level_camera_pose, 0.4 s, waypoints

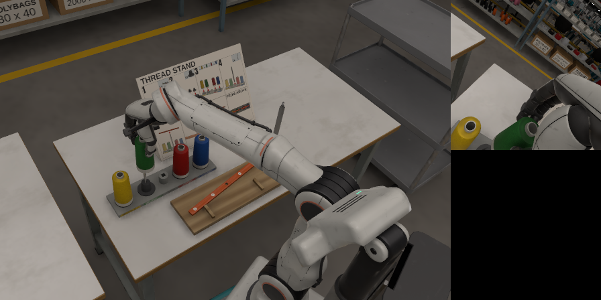R -164 908 822, -1 100 0, -57 0 82, 41, tips 21 34 176, 34 95 178, 9 96 178, -14 60 80, -31 59 73. Base. Camera 1890, 6 74 67, 100 -8 0
R459727456499600500443500582041t500500500i500500500m500500500r500500500l500500500 B500500500

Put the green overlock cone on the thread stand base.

R459740454499600498443501582026t501518496i499491498m500491497l501499500
